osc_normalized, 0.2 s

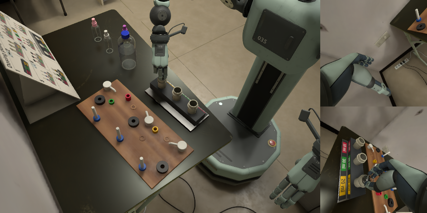R 400 -233 114, -1 0 -100, 71 71 0, 18, tips 13 23 105, 20 53 106, 5 53 106, -8 35 50. L 486 281 216, 0 0 -100, -100 0 0, 81, tips 13 10 103, 18 -89 104, 3 -89 105, -11 -90 102. Base. Camera 845 209 827, -39 -40 -83, -73 69 1

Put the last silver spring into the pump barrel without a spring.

[0.000, 0.000, 0.000, 0.000, 0.000, 0.000, 0.92, 0.000, 0.000, 0.000, 0.000, 0.000, 0.000, 0.000, 0.000, 0.000, 0.000, 0.000, 0.000, 0.000, 0.000, 0.000, 0.000, 0.000, 0.000, -1.00, 0.000, 0.000, 0.000, 0.000, 0.000, 0.000, 0.000, 0.000, 0.000, 0.000, 0.000, 0.000, 0.000, 0.000, 0.000]
